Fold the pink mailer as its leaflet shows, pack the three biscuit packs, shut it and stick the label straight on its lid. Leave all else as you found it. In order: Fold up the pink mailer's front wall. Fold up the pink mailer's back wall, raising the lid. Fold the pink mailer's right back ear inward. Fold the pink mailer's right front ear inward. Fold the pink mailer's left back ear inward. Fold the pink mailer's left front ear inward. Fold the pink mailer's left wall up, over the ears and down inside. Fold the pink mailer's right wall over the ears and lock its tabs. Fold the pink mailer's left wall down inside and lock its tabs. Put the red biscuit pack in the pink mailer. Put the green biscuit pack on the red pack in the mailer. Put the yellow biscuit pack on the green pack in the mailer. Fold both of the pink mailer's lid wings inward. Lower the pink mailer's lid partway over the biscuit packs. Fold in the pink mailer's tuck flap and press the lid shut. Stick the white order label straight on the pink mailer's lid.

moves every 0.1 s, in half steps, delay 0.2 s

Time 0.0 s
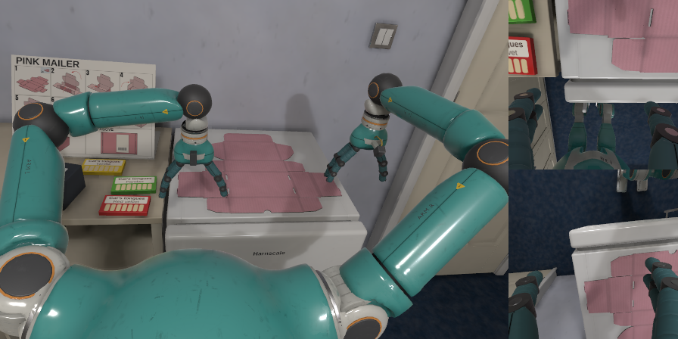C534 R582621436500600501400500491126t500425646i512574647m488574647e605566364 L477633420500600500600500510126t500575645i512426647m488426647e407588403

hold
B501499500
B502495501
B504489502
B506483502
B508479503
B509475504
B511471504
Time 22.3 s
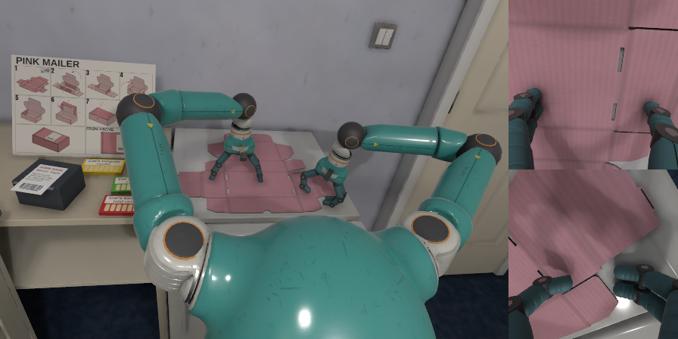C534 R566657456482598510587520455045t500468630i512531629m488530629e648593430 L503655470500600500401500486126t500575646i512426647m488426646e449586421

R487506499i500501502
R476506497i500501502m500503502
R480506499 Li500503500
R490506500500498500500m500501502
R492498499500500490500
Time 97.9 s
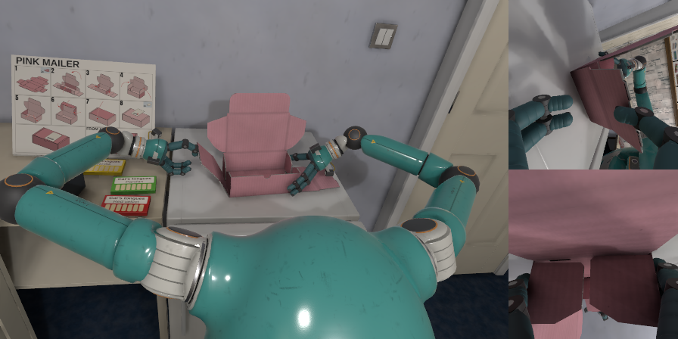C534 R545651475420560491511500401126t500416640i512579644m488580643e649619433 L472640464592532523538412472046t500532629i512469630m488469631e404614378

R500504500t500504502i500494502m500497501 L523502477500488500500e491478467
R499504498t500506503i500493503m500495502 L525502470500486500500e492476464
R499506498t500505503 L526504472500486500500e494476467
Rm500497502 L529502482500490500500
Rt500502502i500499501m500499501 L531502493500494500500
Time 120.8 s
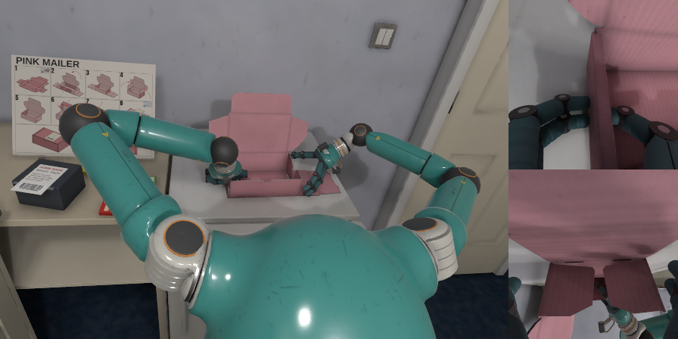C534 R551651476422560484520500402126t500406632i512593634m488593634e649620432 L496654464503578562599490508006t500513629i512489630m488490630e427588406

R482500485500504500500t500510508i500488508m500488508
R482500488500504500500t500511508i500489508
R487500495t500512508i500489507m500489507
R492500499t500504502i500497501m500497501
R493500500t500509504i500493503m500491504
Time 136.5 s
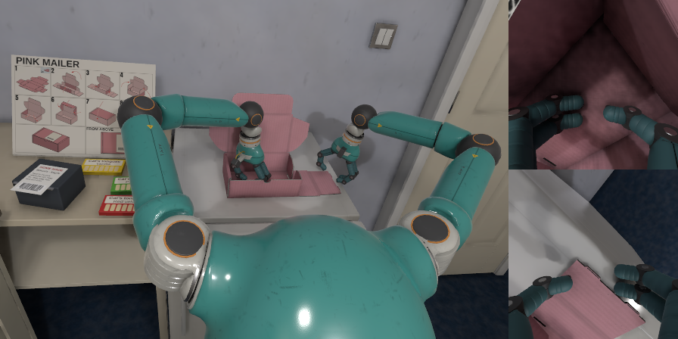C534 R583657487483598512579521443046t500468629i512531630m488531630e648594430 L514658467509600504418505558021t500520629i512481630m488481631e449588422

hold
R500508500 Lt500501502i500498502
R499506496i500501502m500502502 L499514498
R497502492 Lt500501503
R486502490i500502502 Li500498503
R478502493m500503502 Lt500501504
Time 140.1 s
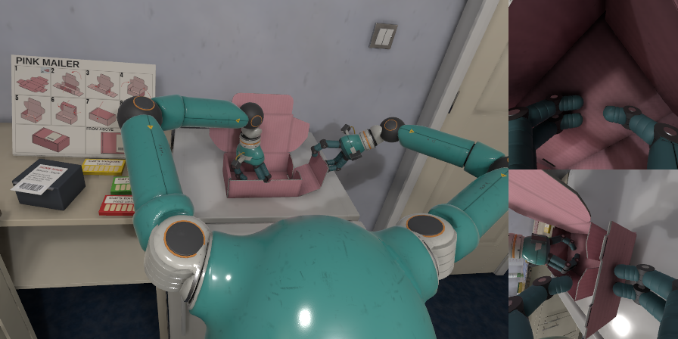C534 R562634475419558508556574536046t500468629i512531631m488530631e662598416 L514658466509600505418504558022t500520630i512481631m488481631e449588422

R416490488500504490500
R413506488501506484500
R414524489503508480500
R431528492505508482500
R497498500501498504500 Li500492503
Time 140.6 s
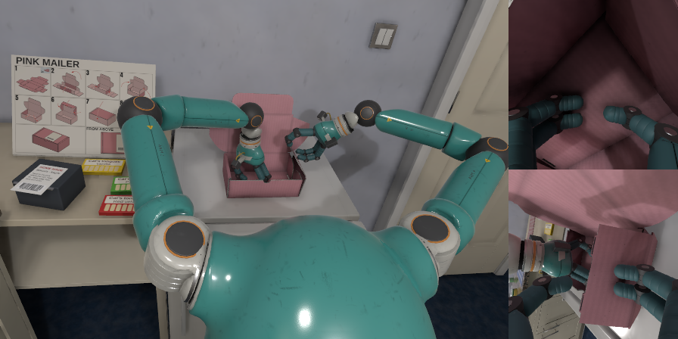C534 R541627471424565511564568535046t500468629i512531631m488531630e650593427 L514658466509600505418504558022t500520629i512481631m488481631e449588422

R569468511494490529500
R611472519492488537500m500501501e588544433
R620492521494486536500e577538432
R620510521495486535500m500501501 Lt500506504
R617524520496488532500 Li500495503
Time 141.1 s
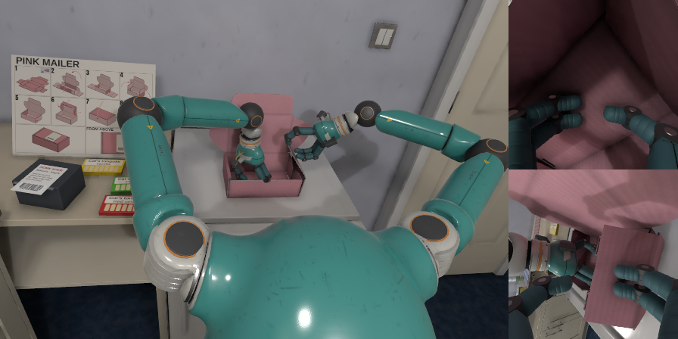C534 R546625471419558508557574536046t500468629i512531631m488530630e654595424 L514658466509600505418504558023t500520629i512479631m488481631e449588422

R599552516495490528500 Li500495504
R572574513496492525500m500500499 Lt500504503i500497502
R540558508 Lt500499500i500501500m500502499
R513522505499498506500 Lt500498499i500502499m500503499
Lt500497499i500503499
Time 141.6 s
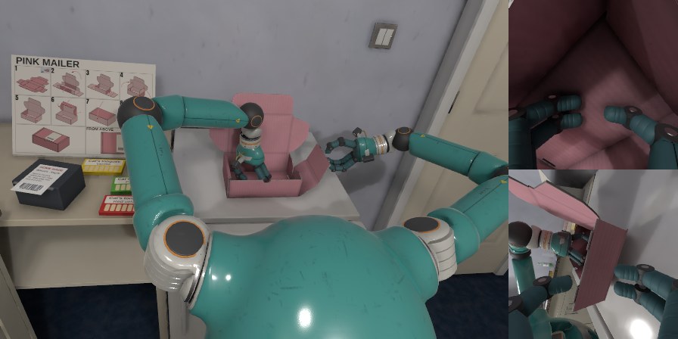C534 R573635475406534497530588537046t500468629i512531631m488531631e665605413 L514658466509599505418504558023t500521629i512479630m488481631e449588422

hold
hold
Li500501501
R486506498 Lt500500502
R464514494 Li500500502m500499500
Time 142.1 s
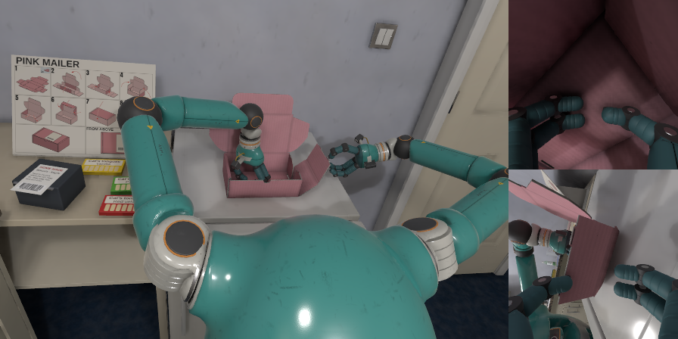C534 R575637476405531496528589537046t500468629i512531631m488531630e665606413 L514659466509600505418505558018t500518627i512481628m488483630e449588422

R446516489 Lt500501502
R440512488500502500500e487502519
R441506490 Lm500499500
R440502491 Lt500502502i500499502
R440502491500500497500
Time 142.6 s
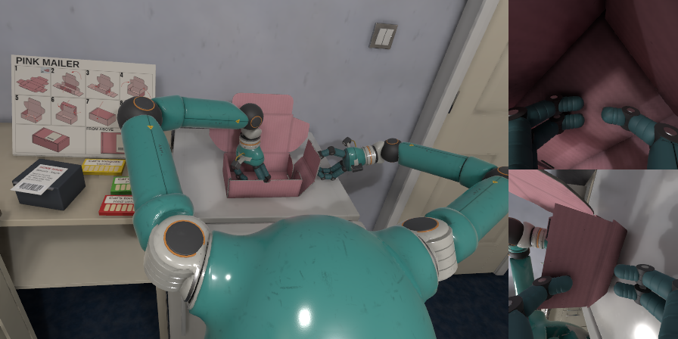C534 R563640474405531497528589537046t500468629i512531631m488531630e663607417 L514659466509600505418505558018t500518627i512482628m488483630e449588422

R441502493501502494500
R449504494501504487500 Lm500499500
R466506497504508478500
R480508499505512469500
R486508500506514467500
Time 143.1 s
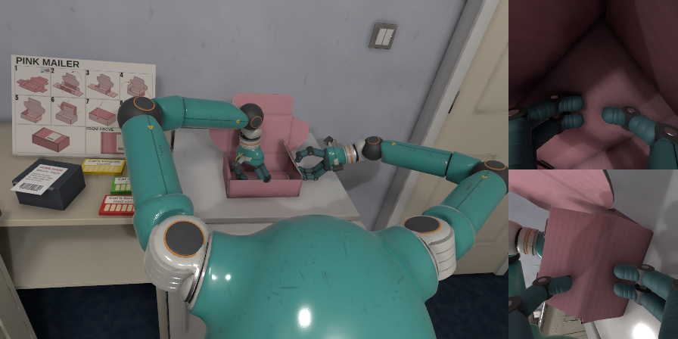C534 R549641471407538499535586537046t500468629i512531631m488531630e658607423 L514659466509600504418505558019t500518627i512482628m488482630e449588422

R488510501505512465500
R490510502505512462500t500500501e468440513
R492510503504512470500e472452510 Le504498502
hold
R500506503501502494500t500500501
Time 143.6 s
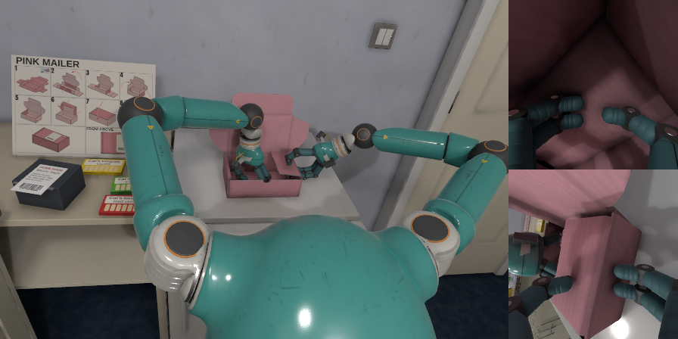C534 R546643472424563511563569535046t500468629i512531631m488531630e653595425 L514659466509600504418505558019t500518627i512482628m488481630e449588422

hold
hold
hold
R498510497507506485500
R497516492516510474500t500501501
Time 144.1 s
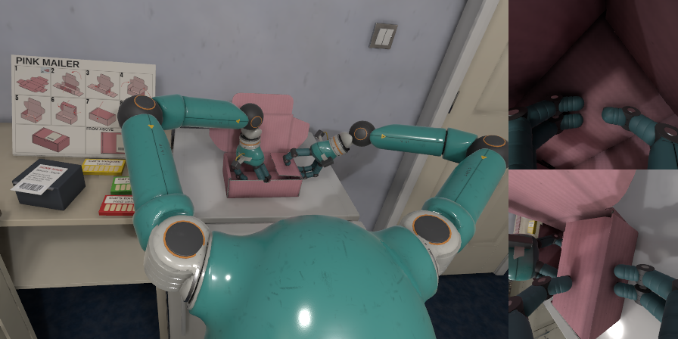C534 R545643472426566513566567535047t500467629i512531631m488531630e651592426 L514659466509599505418505558019t500518627i512482628m488481630e449587422

R495516489520514469500
R496518491519516467500
R497516495519516467500
R496514498518518470500
R498512497519518472500
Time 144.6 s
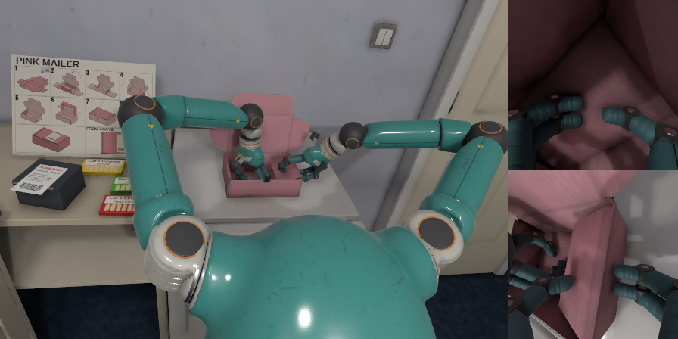C534 R545647470446578531583544535046t500468630i512531631m488531630e646584427 L514659466509599505418505558019t500518627i512482628m488481630e449587422

R498512497521518471500
R497512500518520470500e430468525
R497508502512520472500t500501500e427468522
R500504503507512483500e452480512
R501504502503504493500
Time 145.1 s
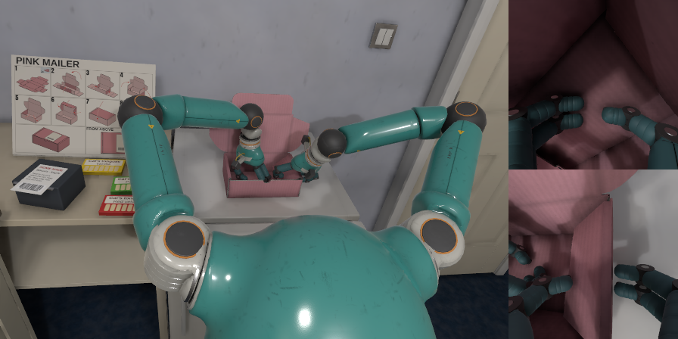C534 R545649469475582551596514524046t500468630i512531631m488531630e631576433 L514659466509600505418505558019t500518627i512482628m488481630e449587422

hold
hold
hold
R502504503t500499501i500495500m500495500
R505506504
R507508503t500499500i500495500
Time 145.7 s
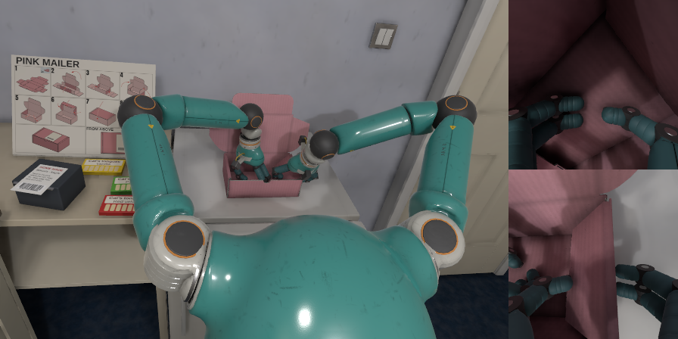C534 R545650469481582554597509521046t500468630i512531631m488531630e625573434 L514659466509599505418505558019t500518627i512482628m488481630e449587422

R507510503t500499500i500495500m500495500
R505510504i500495500
R504508502i500495500m500495500
R506506501i500495500m500495500
R507506503i500498500
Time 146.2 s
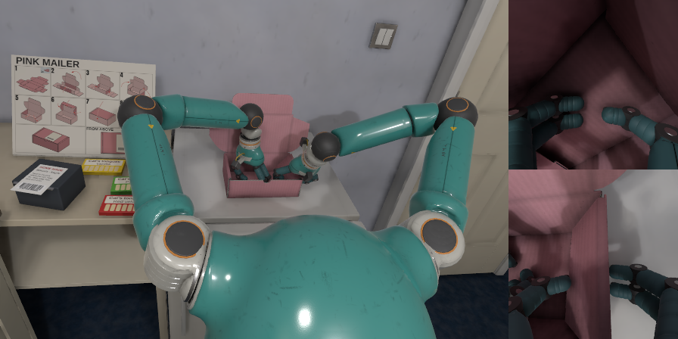C534 R546651470481582554597509521041t500466630i512524630m488524630e626575434 L514659466509599505418505558019t500518627i512482628m488481630e449587422

R507506503i500501500m500495501
R505504504m500496500
R505504504m500495500
R507502503m500495500
R507502503m500495500
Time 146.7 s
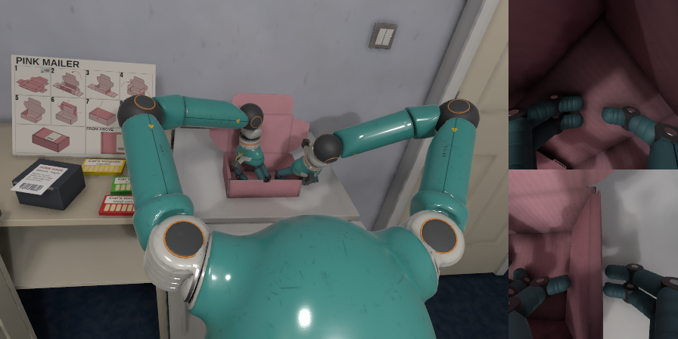C534 R548652470481582554597509521037t500465631i512522631m488518631e628575434 L514659466509599505418505558019t500518627i512482628m488481630e449587422

Rm500495500
Rm500495500
R501502502t500503500i500499499m500499499
Rt500506499i500497499m500498498
R500502503t500508498i500495498m500497497
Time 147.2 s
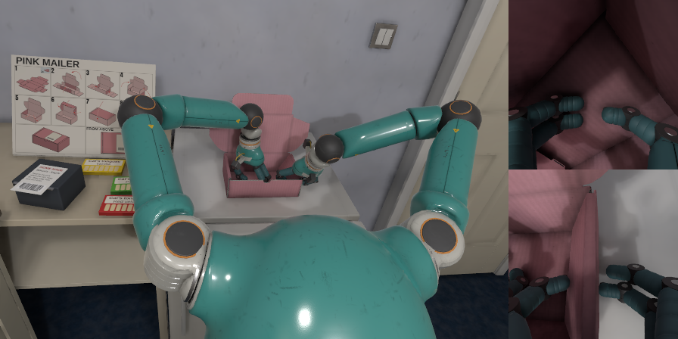C534 R549653470481582554597509521036t500464631i512522631m488512631e629576434 L514659466509599505418505558019t500518627i512482628m488481630e449587422

hold
Rm500496498
hold
hold
hold
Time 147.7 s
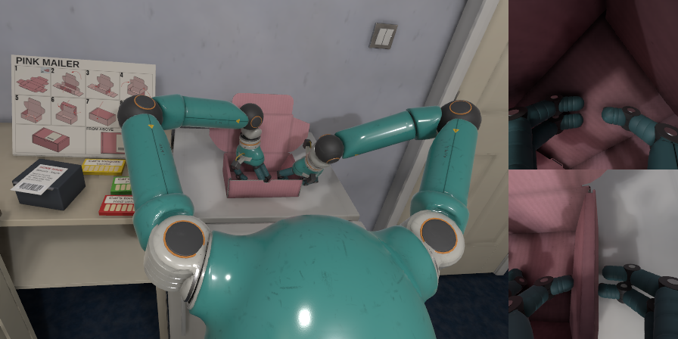C534 R549653470481582554597509521028t500470630i512518629m488511630e629576434 L514659466509599505418505558019t500518627i512482628m488481630e449587422

Rt500500499i500501501m500498500
Rt500499500i500502501m500499500
Rt500499500
hold
hold
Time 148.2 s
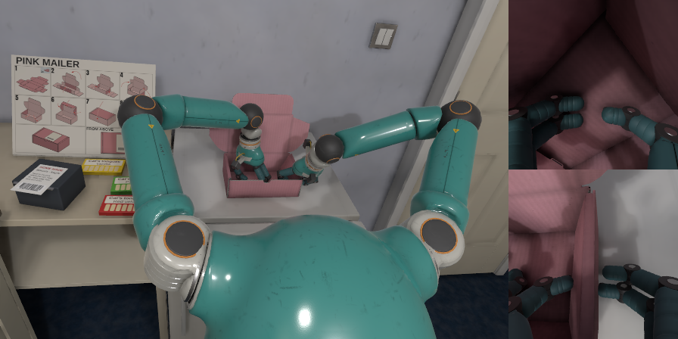C534 R549653470481582554597509521029t500469630i512518629m488512630e629576434 L514659466509599505418505558019t500518627i512482628m488481630e449587422

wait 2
R498504501
hold
R500502503
Rm500498499
Rt500502499i500499500
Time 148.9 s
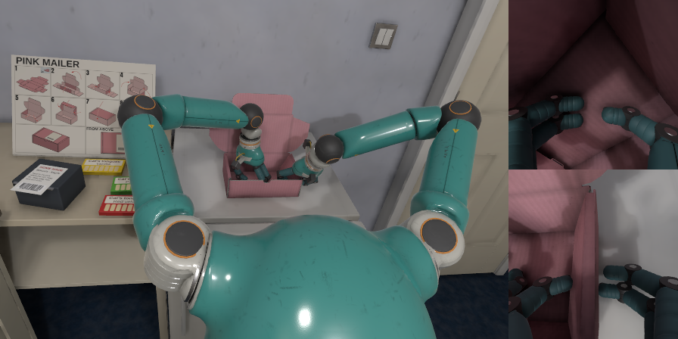C534 R549653470481582554597509521030t500468630i512519629m488512630e629576434 L514659466509599505418505558019t500518627i512482628m488481630e449587422

Rt500501500i500500501
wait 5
Rt500503499i500499499m500497499
Rt500505498i500497498m500496498
hold
Rt500504499m500496498
hold
hold
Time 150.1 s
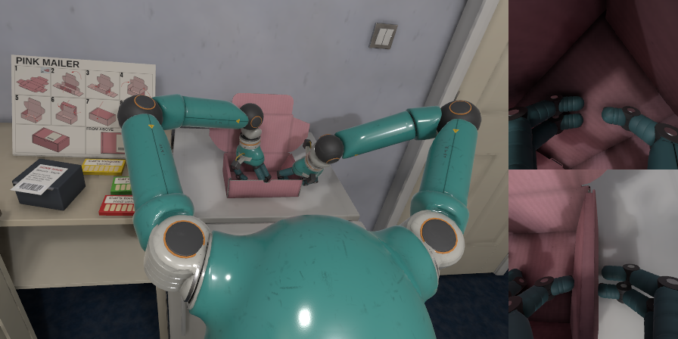C534 R549653470481582554597509521027t500470629i512517629m488511629e629576434 L514659466509599505418505558019t500518627i512482628m488481630e449587422

hold
Rm500496498
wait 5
R494498499t500501500m500498499
R490496500t500500499m500499500
R487496499t500499502i500502500m500501500
R487496499m500500499
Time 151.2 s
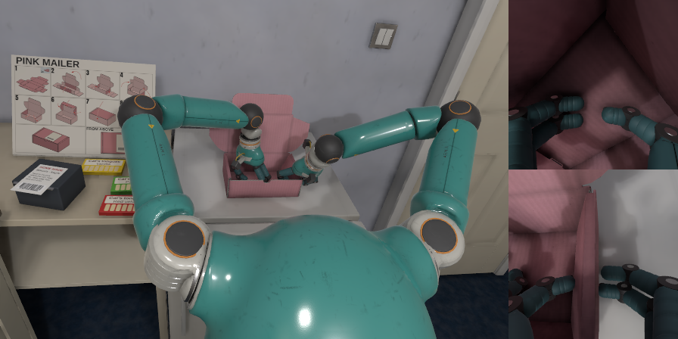C534 R549653470481582554597509521026t500471629i512517628m488513630e629576434 L514659466509600505418505558019t500518627i512482628m488481630e449587422

hold
R494498502
Rm500495498
Rt500501500m500494497
Rt500496501i500498502m500498499
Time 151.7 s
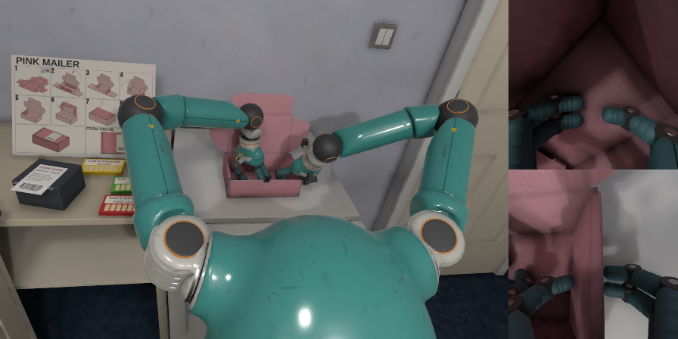C534 R547652470481582553597509521032t500469631i512519629m488518631e627575435 L514659466509600505418505558019t500518627i512482628m488481630e449587422

Ri500497502
Rt500497500i500502501m500499499
Rt500505498i500498499m500494498
Rt500512495i500494496m500490495
R498500501t500516494i500490495m500487494
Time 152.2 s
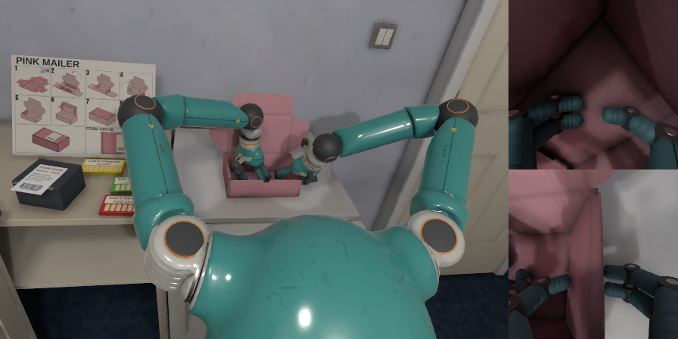C534 R547652470481582554597509521036t500466632i512519630m488519631e627575434 L514659466509599505418505558019t500518627i512482628m488481630e449587422

Rt500512496m500487493
R497500500t500510495i500487495m500483493
R498500501t500507497i500487496m500483494
R498500501t500507497i500488496m500484494
R501502502t500508497i500488496m500485494
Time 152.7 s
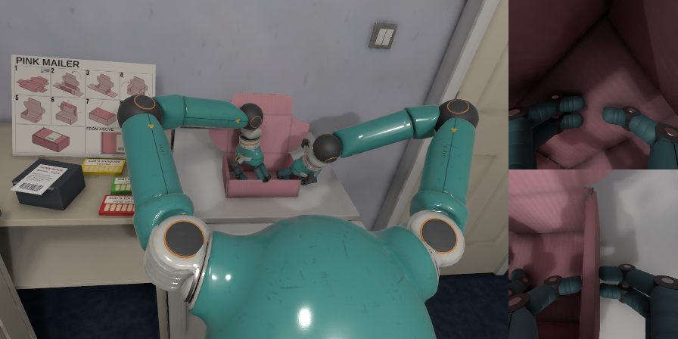C534 R548653470481582553597509521016t500479627i512512628m488512630e628576434 L514659466509600505418504558019t500518627i512483628m488481630e449587422

Rm500486493
R501502502t500508497i500490495
hold
R500504503t500512496i500488494m500485492
hold
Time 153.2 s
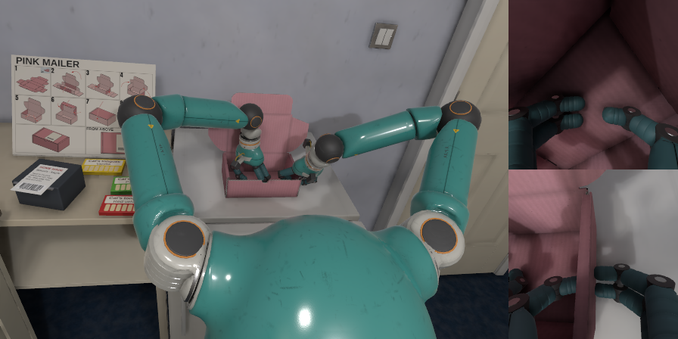C534 R549653470481582554597509521011t500480628i512508629m488507630e629576434 L514659466509600505418504558019t500519627i512483628m488481630e449587422

R498504501
Rt500509497i500489494m500486493
hold
hold
Ri500489493m500486492
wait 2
Rt500508498i500490494m500487493 L502466499t500499502i500499502m500503500
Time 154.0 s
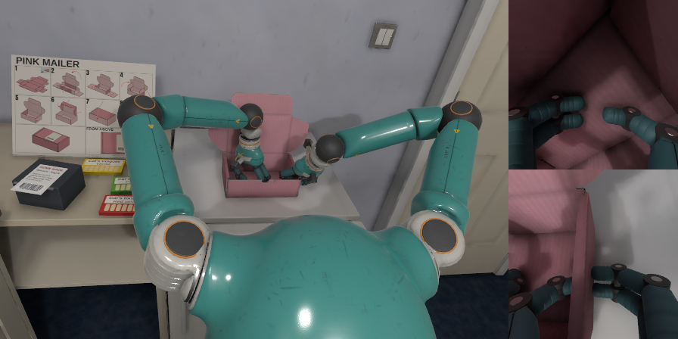C534 R550653470481582554597509521005t500483628i512505629m488505631e629576434 L514659466509600505418504558019t500519627i512483628m488481630e449587422

Rt500506498i500491494m500488493 L502422499t500497501i500501501m500505499
Rt500505499i500492495m500489494 L503400505500496497500t500494498i500504499m500506498
Ri500493495m500490494 L509412506497490492500t500494497i500505498m500505498
Rt500505499m500491494 L516436513494472477500t500497502i500503502m500503502
Rt500505499i500494496 L524460520491452460500i500503502m500502502
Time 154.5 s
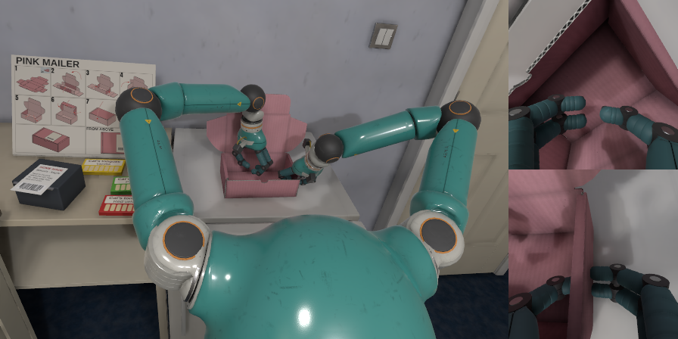C534 R549653470481582554597509521005t500482629i512504629m488504631e629576434 L514643467510599504417506556012t500515627i512484629m488486629e449582420

Rt500504499 L529478524491442453500t500499503i500503502m500503502
L532484524492440450500t500497500i500505500m500504500
L533488523490442451500t500496500i500505500m500505500
Ri500495496m500492495 L520492515493464469500t500496500i500505500m500505500
L506498505498488490500t500496500i500505500m500505500
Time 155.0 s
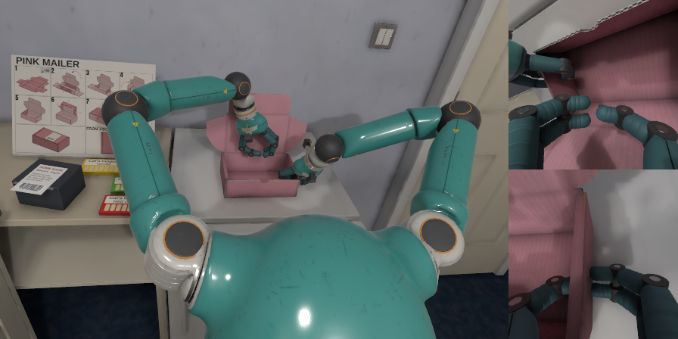C534 R549653470481582554597509521005t500481629i512504629m488503631e629576434 L523634472544589510410542513004t500511629i512490631m488491630e443584417

L500500500502498499500t500496500i500504500m500503500
L500502500t500499499i500502499m500501499
Lt500497498i500504498m500504498
R500500500 L500500500t500494496i500506497m500506497
Li500505497
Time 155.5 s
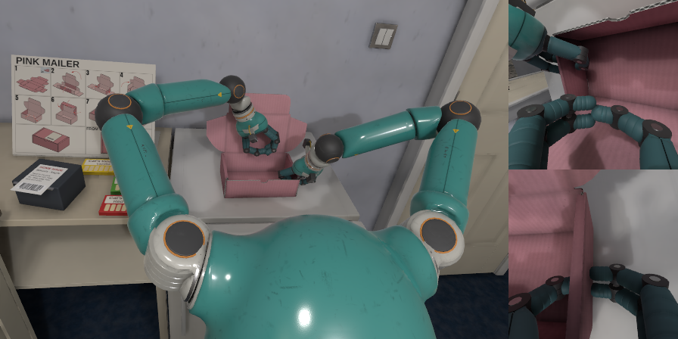C534 R549653470481582554597509521005t500481629i512503629m488503631e629576434 L524634474550585514414550502000t500507629i512495630m488495630e440585416

hold
Li500504498
hold
Lt500498499i500502499m500502499
R502502499 L503500505498492494500t500500501i500500501m500500501
R503504498 L511498509496482483500
R503506498 L522498514495466472500
L535498519492450461500i500500499m500500499
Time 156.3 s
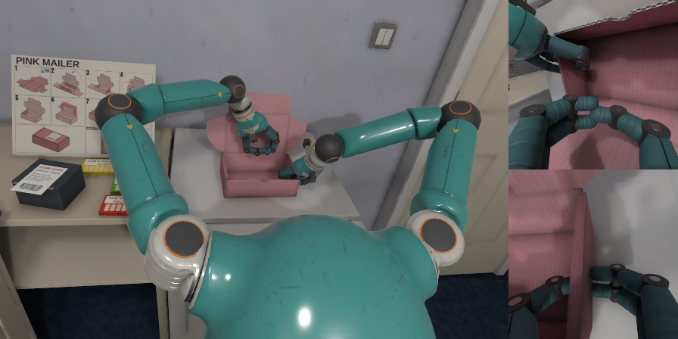C534 R549653470481582554597509521005t500481629i512503628m488503631e629576434 L525633474551585515415552500000t500505629i512497630m488497630e440585416

L550506519492456464500i500500499m500500499
Ri500495496m500492494 L563518517497476478500
L566526514499490491500t500499499
L559526510
L536518506i500501499
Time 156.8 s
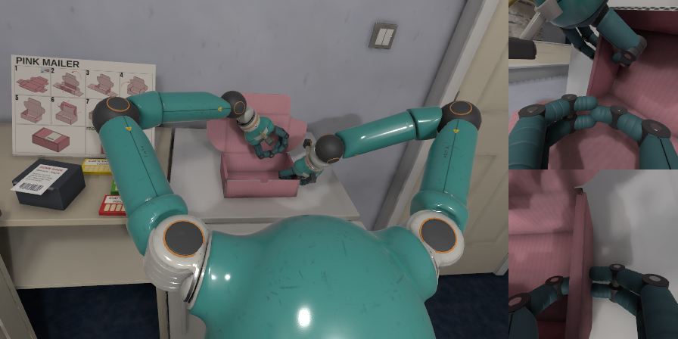C534 R549653470481582554597509521005t500481629i512503628m488503631e629576434 L536635479565570530436571472000t500506629i512496630m488496630e440587417

L516508501502500499500
hold
hold
hold
hold
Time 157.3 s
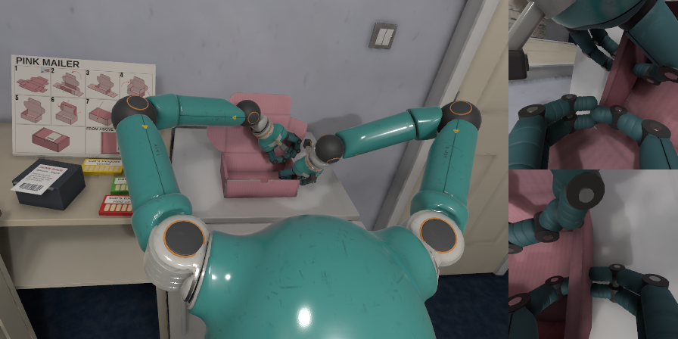C534 R549653470481582554597509521005t500480629i512503628m488503631e629576434 L545638480565569531437572471000t500506629i512496630m488496630e446587421

hold
L497500500
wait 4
Rm500491494
hold
hold
L498512501e502496499
L494522502500498500500e502494499
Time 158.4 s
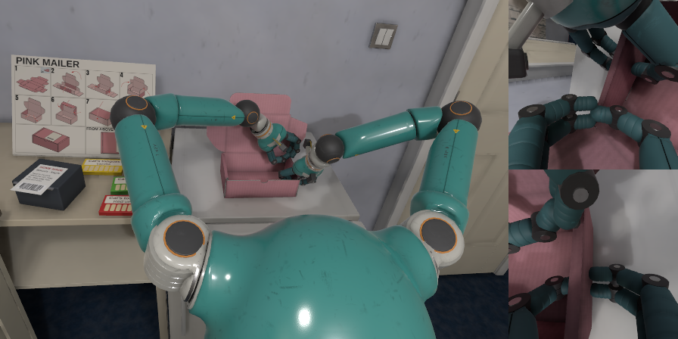C534 R549653470481582554597509521005t500480629i512503628m488503631e629576434 L544638480565569531437572471000t500506629i512496630m488496630e446587420

L496520501e502494499
L498514501e500500500
L500518500i500502500m500503500
L500520500
L498522501t500498499i500504500m500503499
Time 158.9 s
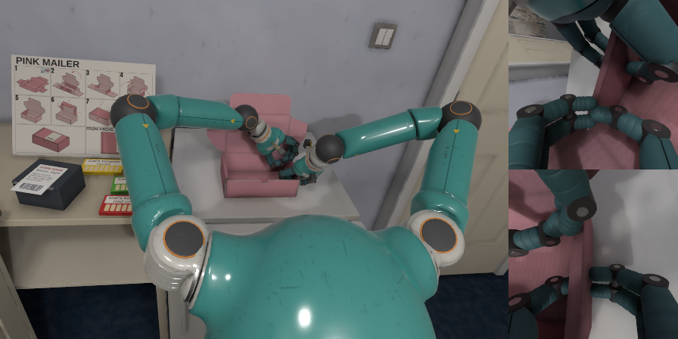C534 R549653470481582554597509521005t500480630i512503628m488503630e629576434 L544641480565568532438573471000t500505629i512495629m488496630e446586420

L498526501
Rm500491493
hold
hold
hold
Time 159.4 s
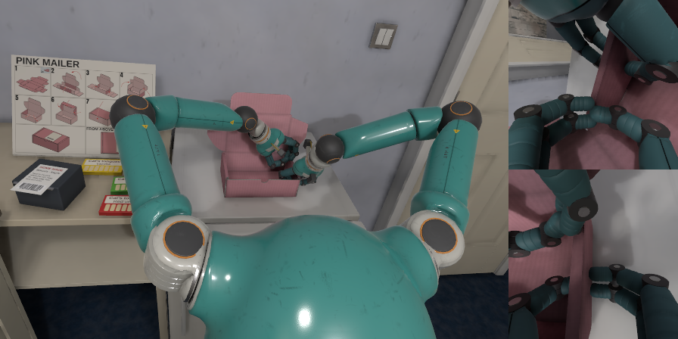C534 R549653470481582554597509521005t500480630i512503628m488502630e629576434 L544642480566568532438573471000t500505628i512493629m488497631e446587420

hold
hold
hold
Ri500496497m500492493
Rt500503499i500498499m500496497 L500514500
Rt500499500i500501500m500500501 L500504500
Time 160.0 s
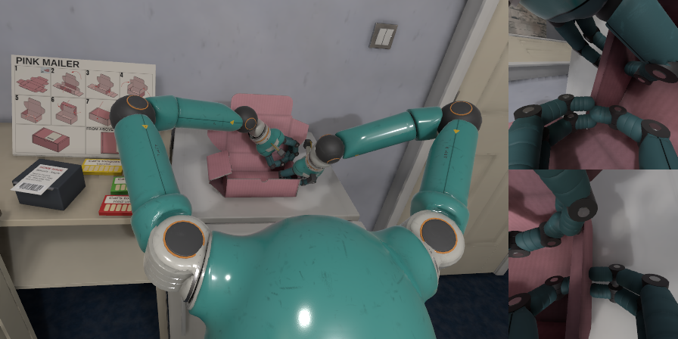C534 R549653470481582554597509521005t500480630i512503627m488502630e629576434 L544642480566568532438573471000t500505628i512493629m488497631e446587420

Rt500498500i500502500m500502500 L500496500e506488498
Rt500497500i500503500m500503500 L501490502t500498499e507482495
Rt500496500i500504500m500504500 L501488502i500504499e507482495
Rt500493500i500512501m500513500 L500488500t500499499i500502499m500501499e504484495
Rt500497500i500512502m500514500
